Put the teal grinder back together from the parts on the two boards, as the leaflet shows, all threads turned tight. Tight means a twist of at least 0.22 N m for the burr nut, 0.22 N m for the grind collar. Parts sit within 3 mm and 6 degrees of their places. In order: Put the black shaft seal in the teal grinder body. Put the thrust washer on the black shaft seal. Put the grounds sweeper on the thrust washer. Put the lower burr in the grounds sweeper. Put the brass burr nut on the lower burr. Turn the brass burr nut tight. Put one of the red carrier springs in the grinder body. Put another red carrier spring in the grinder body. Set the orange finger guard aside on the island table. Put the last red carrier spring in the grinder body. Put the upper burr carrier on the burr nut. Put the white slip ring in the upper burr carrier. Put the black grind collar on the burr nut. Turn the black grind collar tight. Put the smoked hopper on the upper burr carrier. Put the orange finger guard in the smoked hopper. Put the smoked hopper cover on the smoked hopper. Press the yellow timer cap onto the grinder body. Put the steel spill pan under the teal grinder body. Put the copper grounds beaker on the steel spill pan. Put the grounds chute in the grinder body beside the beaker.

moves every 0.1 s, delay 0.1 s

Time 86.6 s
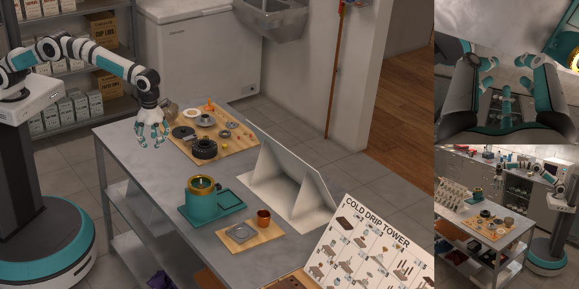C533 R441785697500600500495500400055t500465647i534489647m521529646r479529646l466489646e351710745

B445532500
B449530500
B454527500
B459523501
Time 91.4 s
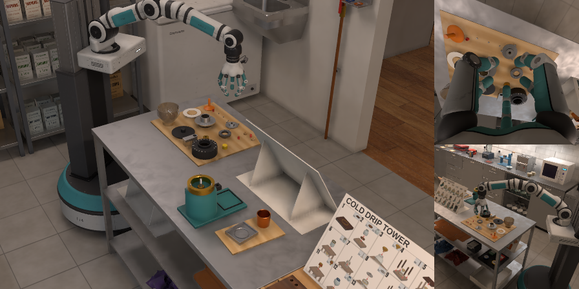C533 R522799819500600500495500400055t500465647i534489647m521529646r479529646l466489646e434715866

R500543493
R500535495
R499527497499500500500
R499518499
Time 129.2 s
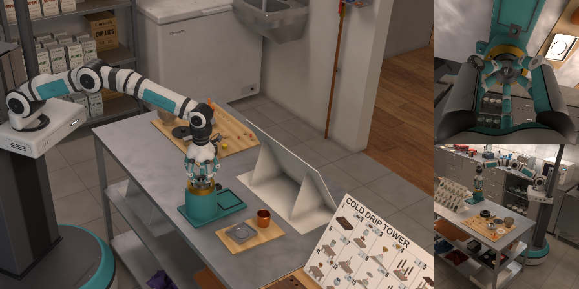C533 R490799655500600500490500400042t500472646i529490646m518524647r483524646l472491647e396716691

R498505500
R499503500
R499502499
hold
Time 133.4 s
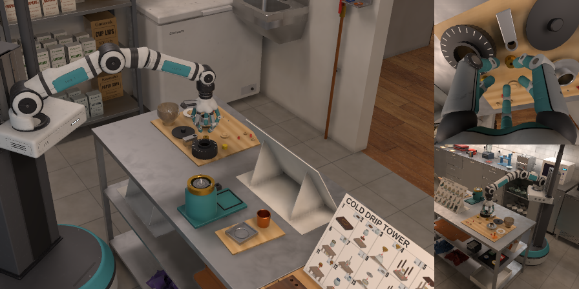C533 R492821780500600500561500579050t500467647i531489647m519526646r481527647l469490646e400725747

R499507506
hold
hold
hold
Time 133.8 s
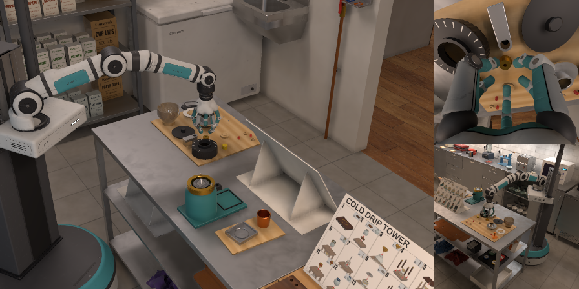C533 R492824783500600500559501581050t500467647i531489647m519526646r481527647l469490646e401729749

hold
R499505497t500504500i497501500m498498500r502497500l502501500
R499511496t500506500i495502500m497497500r503496500l504501500
R499516497t500506500r503496500
R499518499i496502500m498496501r503496500l504501501
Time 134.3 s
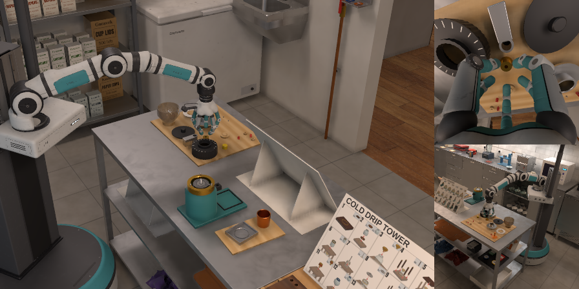C533 R492826782500600500559500581045t500470647i529490647m518525646r482525647l470490646e402730748

R498516500t500502499i498501499m500499500r501499499l501500500
R498512500t500507497i492503497m496493497r505493497l507503497
R498509499t500501500i499500500m499498500r501499500l502501500
R499506499t500499501r500500501
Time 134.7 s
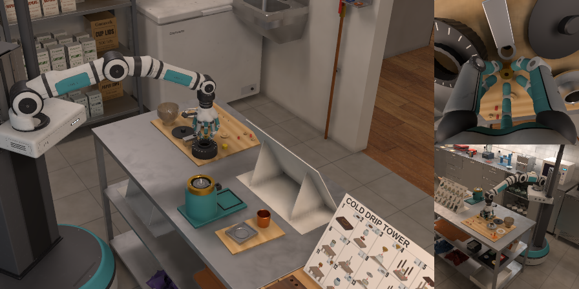C533 R492834782500600500559500581036t500475646i524492646m516522646r485521646l474491646e403735749

hold
Rm500501500
Rt500502500i499500500m499499500r501499500l502501500
Rt500506500i495502500m496496500r503496500l505502500
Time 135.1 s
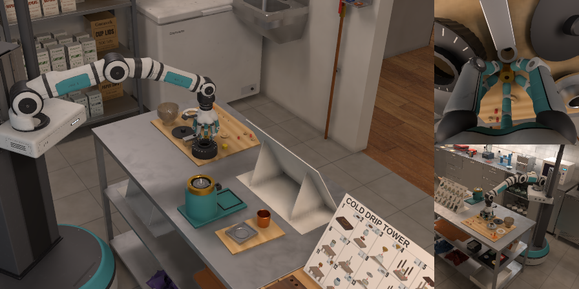C533 R492835782500600500559500581035t500474647i525492646m515521647r485521646l475492647e403736749

Rt500509500i492503500m495493500r505493500l508503500
Rt500505500i490503500m494492500r506491500l510503500
Rt500503500i495502500m497495500r503496500l506502500
Rt500503499i498501499m498497499r501498499l502501499
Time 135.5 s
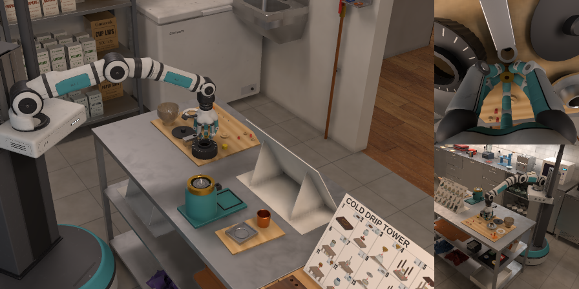C533 R492835782500600500559500581023t500480647i519494648m512516648r489516648l481494648e403736749

Rt500512494i486505491m491488491r508489491l514504491
Rt500520488i475508483m484478482r515479483l525508482
Rt500524484i469510476m481472475r519474476l531510476
Rt500523485i470510478m482473477r519474478
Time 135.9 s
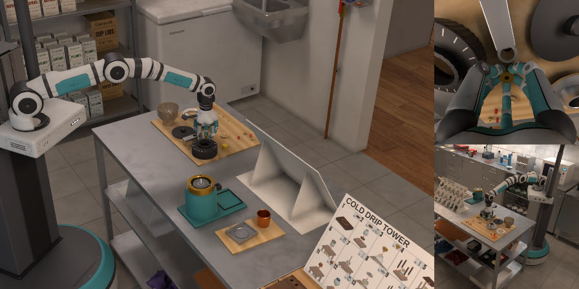C533 R492836782500600500559500581020t500482647i517494646m510515647r489515646l483495646e403736749

Rm482473477l530509478
Rr518475479
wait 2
R498493500
R498485499500499499500
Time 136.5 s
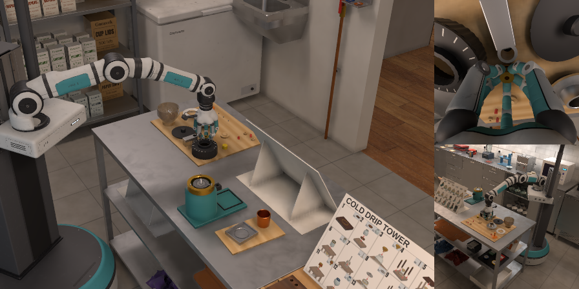C533 R492835782500600500559500581020t500483646i517494646m510515647r490515646l483495646e403736749

R499476497500498499500
R499468492501496500500
R498460478500492500500i471511479r517474479
R498455464500488500500
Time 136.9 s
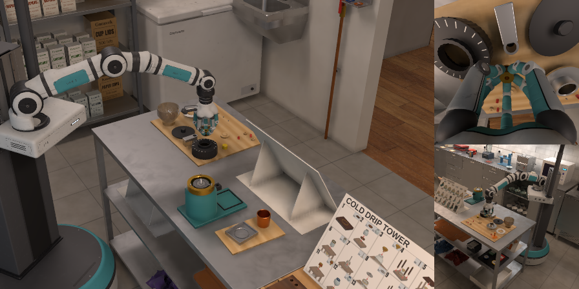C533 R492825779500600500555499584020t500483646i517494646m510515647r490515646l483495646e401729748

R498457452500484500500
R497463444500480501500
R497468439500477501500
R497472437500475500500
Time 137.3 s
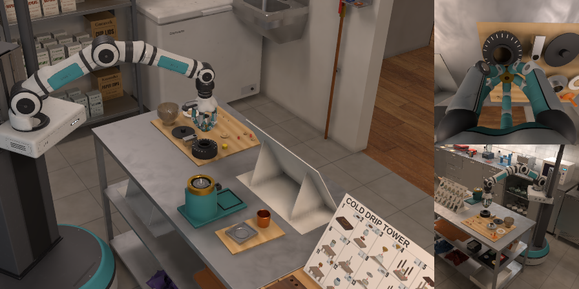C533 R492807758500600501531499595020t500483646i517494646m510515647r490515646l483495646e398713738

R497476436499474500500
R497479435499473500500i471512479l530508479
R497481435499471500500
R497483434500471500500
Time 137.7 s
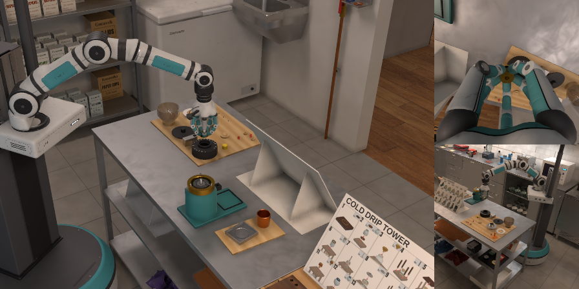C533 R491798729500600500491500600020t500483646i517494646m510515647r490515646l483495646e394705725

R497485433500472500500i471511478m483472476
R497487433499472500500
R497488433499473500500
R498490433500475500500
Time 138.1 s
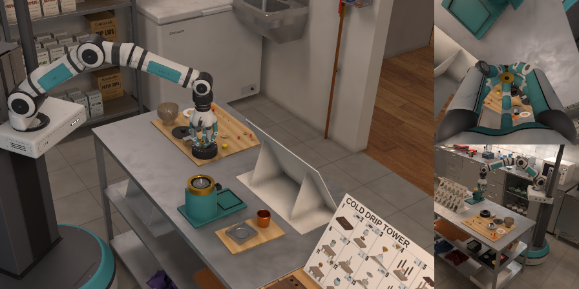C533 R491792700500600500450500587020t500483646i517494646m510515647r490515646l483494646e393702712

R497493433500477500500
R497496434499480499500
R497498440499484499500
R497501449500488500500i471512478l529510478
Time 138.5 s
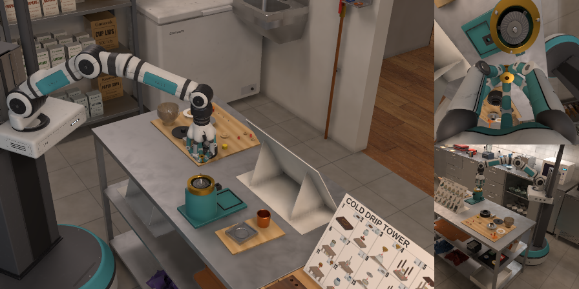C533 R490790671500600500425500566020t500483646i517494646m510515647r490515646l483494646e393707700

R498506461500492500500
R498509473499495500500
R498510486
R499509495
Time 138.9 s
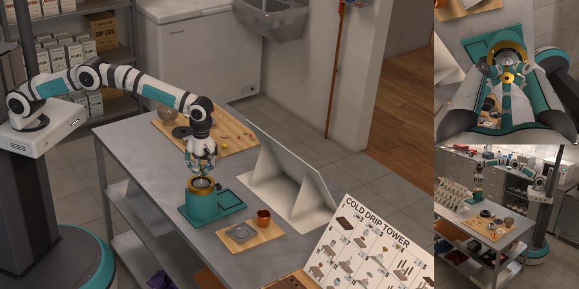C533 R490793656500600500418500557020t500483646i517494646m510515647r489515646l483495646e395714692

R499505500
hold
hold
hold
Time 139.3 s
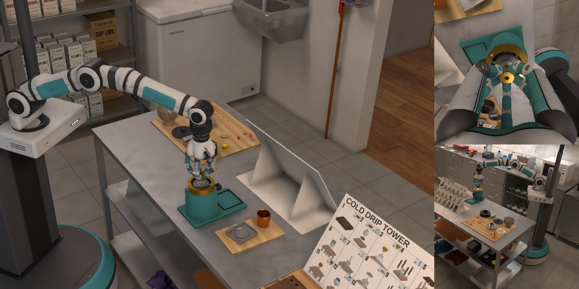C533 R490795655500600500418500557020t500483646i517494646m510515647r489515646l483495646e396716691

R498501500
R498503500
R498506500
R498508500
R498508500m484471476l530508479
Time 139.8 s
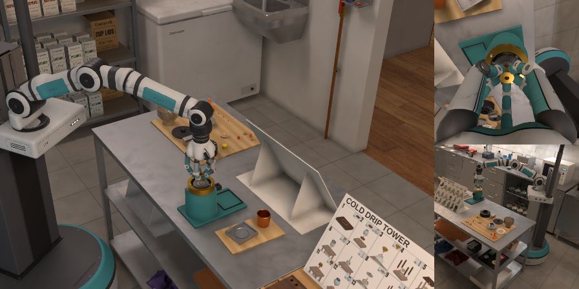C533 R490797656500600500418500557020t500483646i517494646m510515647r489515646l483495646e396716691

R498506500
R499504499
R499502499
R498501499
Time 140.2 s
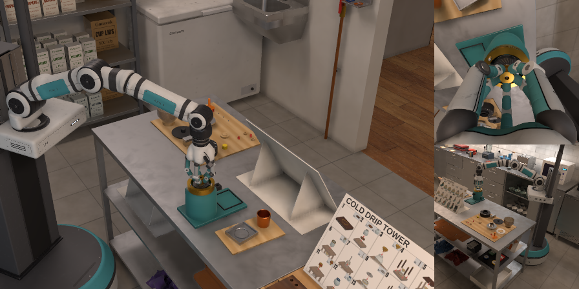C533 R490800656500600500418500557020t500483646i517494646m511515647r490515646l483494646e396717691

hold
hold
R498501499501521499500
R498501499501543499500
R498501499500552500500
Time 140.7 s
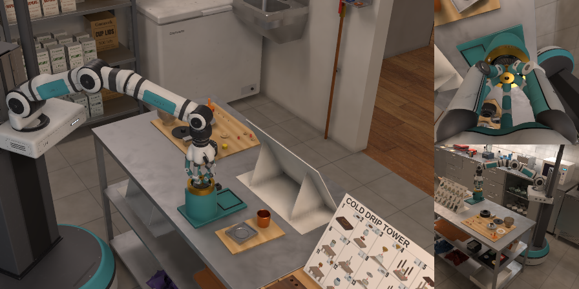C533 R490800656501600500426500567020t500483646i517494646m511515647r490515646l483494646e396716691

R498501500500553501500
R498501500501553500500
R498501499501553500500
R498501499500552500500
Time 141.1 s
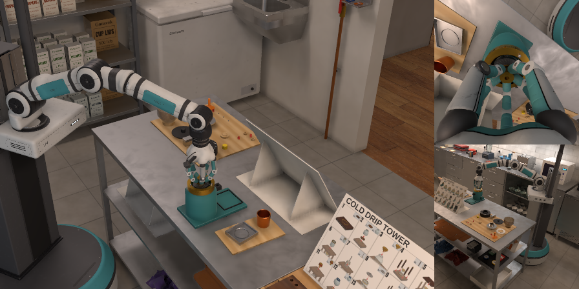C533 R490801656501600500494500600020t500483646i517494646m511515647r490515646l483494646e396716691

R499501500500552500500t500522486i472513478r516474479l529510479
R499500500501553500500
R499500500501553500500
R499500500500553500500
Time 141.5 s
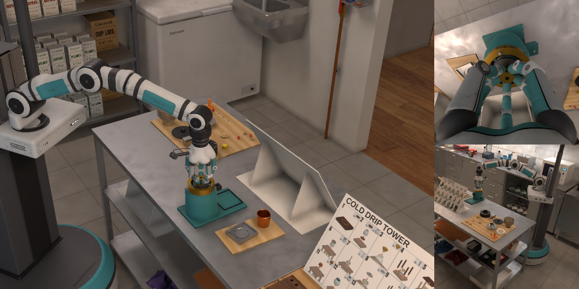C533 R490801656501600500567499575020t500483646i517494646m511515647r490515646l483495646e396716691

R499500500500553500500
R499500500500552500500
R499500499501552500500
R499500499501553500500
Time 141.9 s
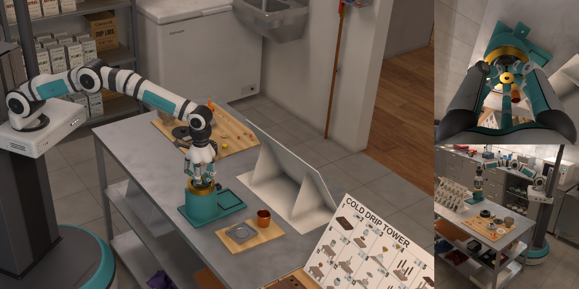C533 R490801656500600500600500505020t500483646i517494646m511515647r490515646l483495646e396716691

R499500500500553500500
R499500500500553500500
R499500499500552500500
R499500499500552500500
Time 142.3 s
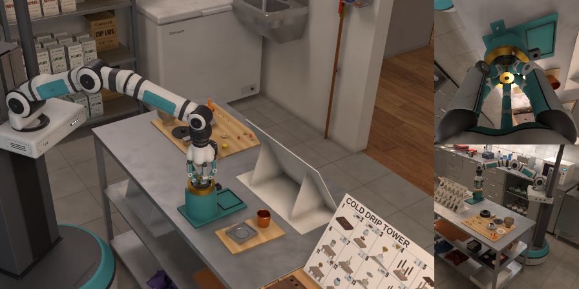C533 R490801656500600500574500433020t500483646i517494646m511515647r490515646l483495646e396717691

R499500499500552500500i472514478m483472476l530508479
R499500499500552499500
R499500499500552500500
R499500499500552500500
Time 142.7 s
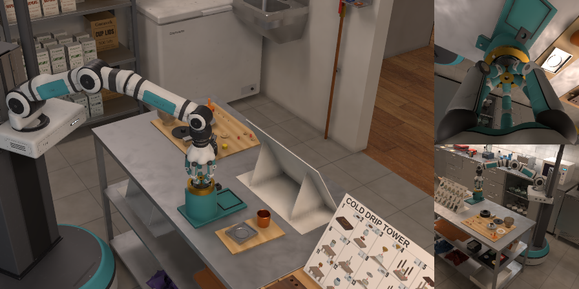C533 R490801656500600500505500400020t500483646i517494646m511515646r490515646l483494646e396716691

R499500499500552500500
R499500499500552500500
R499500499500552500500l529511479
R499500499500552500500
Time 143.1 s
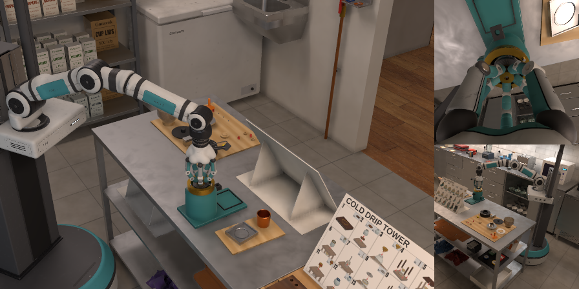C533 R490801656500600500432500426020t500483646i517494646m511515646r489515646l483494646e396717691

R498500499500552500500
R498500499500552500500
R498500499500539500500
R498500499500518500500
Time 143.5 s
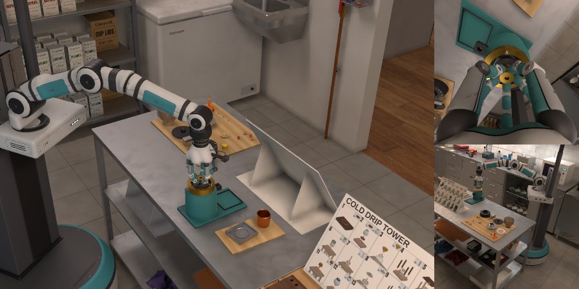C533 R490801656500600500400500496020t500483646i517494646m511515646r489515646l483495646e396717691

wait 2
Rt500516491i479510486m487478484r512481487l522507486
Rt500505498i494503497m496493497r504494497l507502497
Rt500499500i501500500m501500500r500501500l499500500
hold
Rt500500499m500500499r500500499
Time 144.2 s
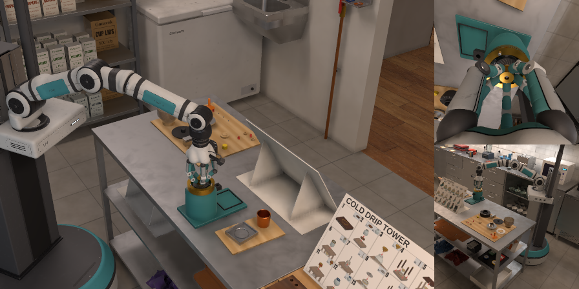C533 R490801656500600500401500512023t500481647i519494647m511516647r489516647l481494647e396716691

Rt500500499i500500499m500500499r500500499l500500499
Rt500497499i503499499m502502499r498502499l498499499
Rt500494500i506499500m504504500r497504500l495498500
Rt500494500r496505501l495498500
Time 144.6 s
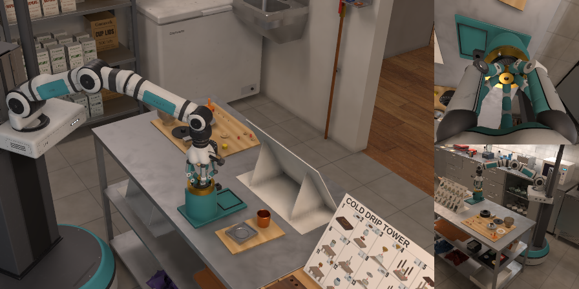C533 R490801656500600500401500512027t500479646i520493646m512517646r487517646l479493646e396716691

Rt500497500i503499501m502502500r498502501l497499500
hold
R499499500t500501500
R499499500500495500500
R499499500500475500500
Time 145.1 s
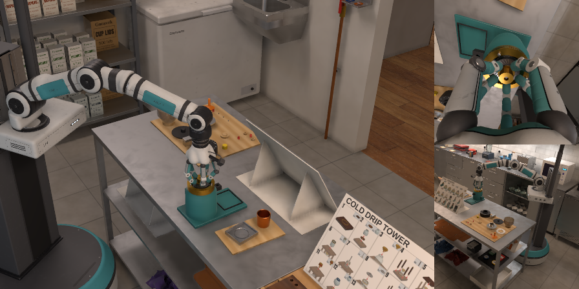C533 R490801656500600500401500512034t500475646i524492647m515520646r485520647l476492646e396717691

R499499500500457500500
R498499500500449499500
R498499499500447499500
R498499499500447500500
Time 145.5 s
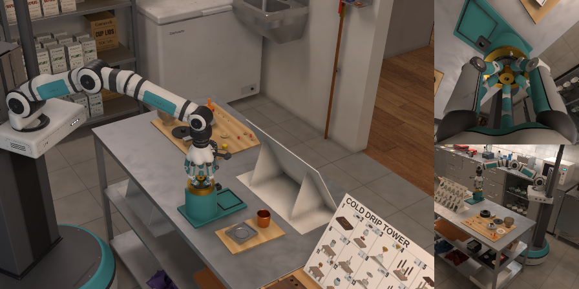C533 R490801656500600500409500458034t500475646i524492647m515520646r485520647l476492646e396716691

R499499499500448500500
R499499500500448500500
R498499500500447500500
R498499500500447499500
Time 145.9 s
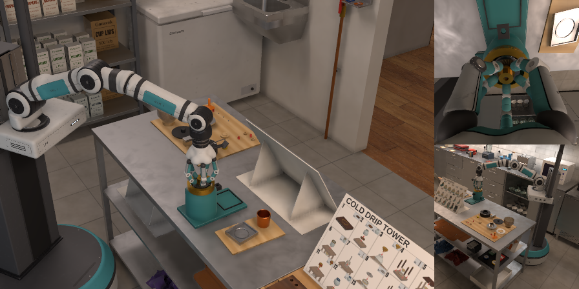C533 R490801656500600500466500406034t500475646i524492647m515520646r485520647l476492646e396717691

R499499499500448499500
R499499499500448500500
R498499500500447500500
R498499500500447500500
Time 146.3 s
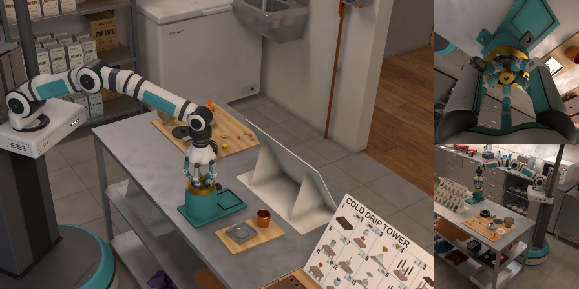C533 R490801656500600500544500410034t500475646i524492647m515520646r485520647l476492646e396717691

R498498500500448500500
R499499500500448500500
R499499499500447499500
R499499499500447499500
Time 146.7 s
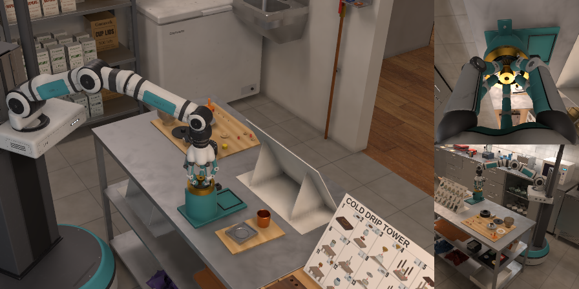C533 R490801656500600500595500469034t500475646i524492647m515520646r485520647l476492646e396717691

R498499500500448500500
R498499500499448500500
R499499500499447500500
R499498500500447500500
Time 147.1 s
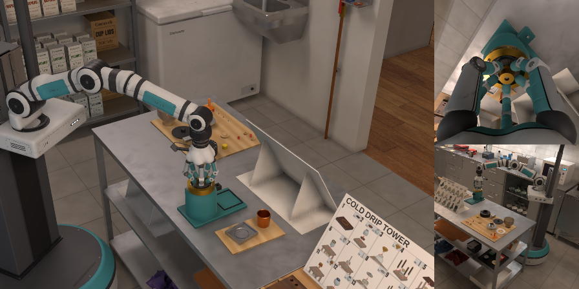C533 R490801656500600500589500546034t500475646i524492647m515520646r485520647l476492646e396716691

R498499500500448500500
R498499499500448499500
R499499499500447499500
R499499499500447500500
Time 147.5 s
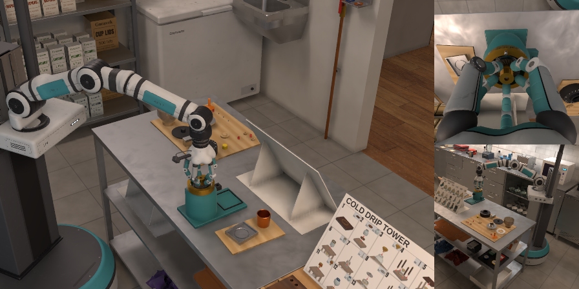C533 R490801656500600500529500596034t500475646i524492647m515520646r485520647l476492646e396716691

R498499500500448500500
R498499500500449500500
R498499500500465500500
R499499500
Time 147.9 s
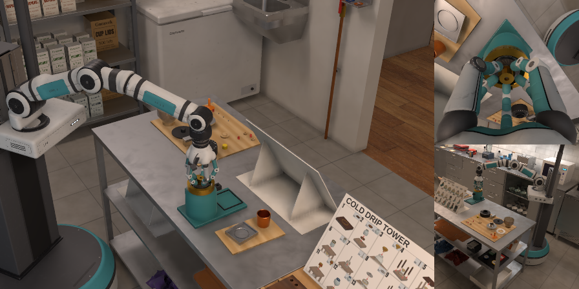C533 R490801656500600500452500588034t500475646i524492647m515520646r485520647l476492646e396717691

R499499500500498499500
Ri499500500r501499500
Rt500504500i496502500m498497500r503496500l504501500
Rt500507500i493503500m496494500l507502500
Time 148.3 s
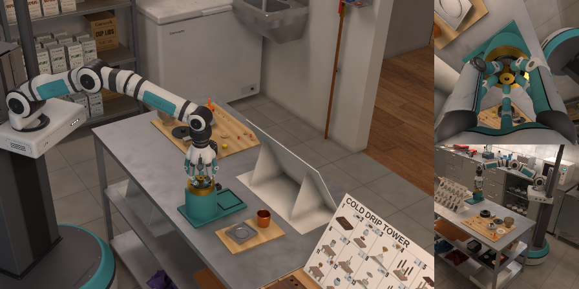C533 R490801656500600500442500581034t500475646i524492647m515520646r485520647l476492646e396716691

Rt500504500i495502500m494493500r503496500l509503500
Rt500504500i495502500m497497500r503496500l504501500
Rt500499500i499500500m500501500r503496500
Rt500507496i489503494m493491494r506492494l510503494
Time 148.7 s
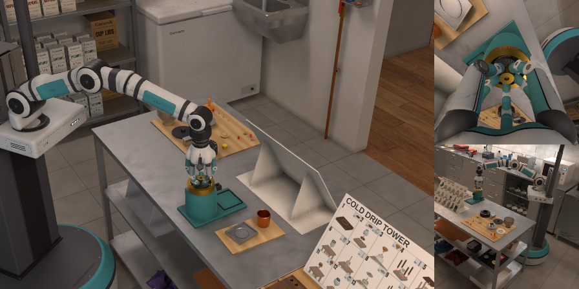C533 R490801656500600500442500581024t500480647i519494647m512516647r488516647l481494647e396716691

Rt500516491i478507486m486481486r513482486l522507486
R499499499500501500500t500523485i469510476m481474477r519475477l530510477
R499499499500518500500t500522487i470510478
R499499499500539500500t500521487m481474478
R498499499500550500500
